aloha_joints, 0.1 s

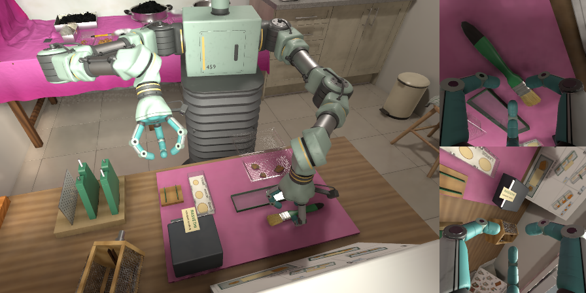R joints 96 52 -83 122 -145 89 -140, 572 -205 227, 69 15 -70, 70 6 71, 46, tips 0 -32 133, 27 16 132, -27 16 132. L joints 81 17 -82 59 -136 110 10, 629 135 28, 0 0 -100, 100 7 0, 47, tips 0 32 133, 27 -16 132, -27 -16 132. Torso joints 296. Base. Camera 1051 -126 688, -73 9 -67, 12 99 1
[1.419, 0.300, -1.426, 1.027, -2.371, 1.919, 0.170, 0.33, 0.000, 0.032, 0.133, 0.027, -0.016, 0.132, -0.027, -0.016, 0.132, 1.680, 0.916, -1.443, 2.135, -2.539, 1.551, -2.440, 0.33, 0.000, -0.032, 0.133, 0.027, 0.016, 0.132, -0.027, 0.016, 0.132, 0.296, 0.000, 0.000, 0.000]

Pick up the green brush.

[1.381, 0.295, -1.423, 1.018, -2.378, 1.879, 0.184, 0.33, 0.000, 0.031, 0.132, 0.028, -0.016, 0.132, -0.028, -0.016, 0.132, 1.681, 0.916, -1.443, 2.136, -2.538, 1.552, -2.441, 0.33, 0.000, -0.031, 0.133, 0.027, 0.016, 0.132, -0.027, 0.016, 0.132, 0.296, 0.000, 0.000, 0.000]
